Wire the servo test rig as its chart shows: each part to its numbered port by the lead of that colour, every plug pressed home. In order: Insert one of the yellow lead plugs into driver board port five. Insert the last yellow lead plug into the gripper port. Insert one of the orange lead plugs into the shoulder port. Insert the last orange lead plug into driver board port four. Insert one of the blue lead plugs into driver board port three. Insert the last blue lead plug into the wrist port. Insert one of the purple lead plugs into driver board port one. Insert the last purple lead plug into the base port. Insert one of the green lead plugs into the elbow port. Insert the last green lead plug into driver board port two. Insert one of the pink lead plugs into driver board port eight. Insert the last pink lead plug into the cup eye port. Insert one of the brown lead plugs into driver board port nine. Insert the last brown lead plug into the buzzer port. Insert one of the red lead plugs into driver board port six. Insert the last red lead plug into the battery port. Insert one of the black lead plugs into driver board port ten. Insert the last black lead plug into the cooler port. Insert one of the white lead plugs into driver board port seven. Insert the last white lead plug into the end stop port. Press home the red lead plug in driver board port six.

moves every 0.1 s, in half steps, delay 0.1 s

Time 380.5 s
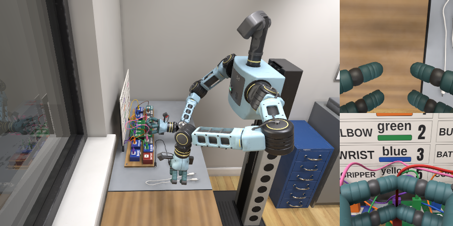C529 R471685549401488494494500600000t519496609i519507609m481506607r481494607e554657615 L515680436488599499494500600027t519522609i519479609m481478609r481521609e590606410

hold
hold
R501498503
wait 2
R502504501
R500508500497500501500
R500512500
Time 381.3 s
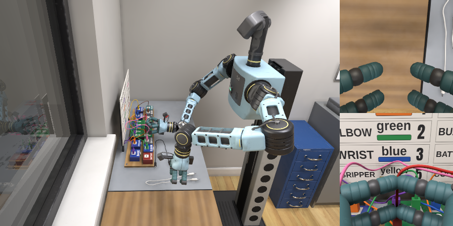C529 R471686550401488494494500600000t519496609i519507609m481506607r481494607e554657615 L515680436488599499494500600027t519522609i519479609m481478609r481521609e590606410

R502514501
R504514502
R504512502
hold
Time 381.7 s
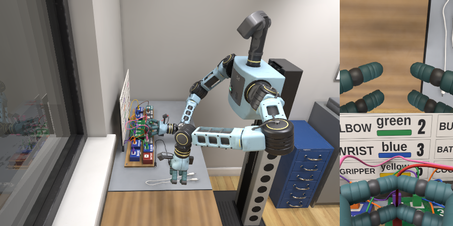C529 R471688549401488494494501600000t519496609i519507609m481507608r481494607e554658613 L515680436488599499494500600027t519522609i519479609m481478609r481521609e590606410

Rt500508493i500488490m500491493r500508493
Rt500510492i500486488m500490491r500510492
Rt500511491i500484487m500488490r500512490
Rt500512489i500483484m500486487r500513488
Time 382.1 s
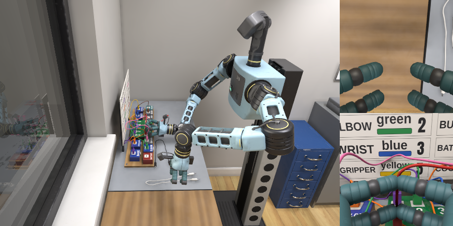C529 R471689549401488494494501600000t519496609i519507609m481507608r481494607e554658613 L515680436488599499494500600027t519522609i519479609m481478609r481521609e590606410

Rt500513488i500481481m500484485r500515485
R505506503
R505510503
R505512503
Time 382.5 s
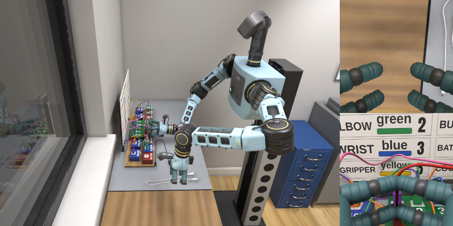C529 R471689549401488494494501600000t519496609i519507609m481506608r481494607e554658613 L515680436488599499494500600027t519522609i519479609m481478609r481521609e590606410

R505514503
R505516503
R503518504m500484484
R503520504
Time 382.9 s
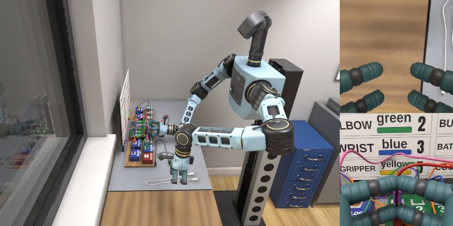C529 R472690549401487494494501600000t519496609i519507609m481506608r481494608e555658612 L515680436488599499494500600027t519522609i519479609m481478609r481521609e590605410

R503518504
Rr500516485
hold
hold
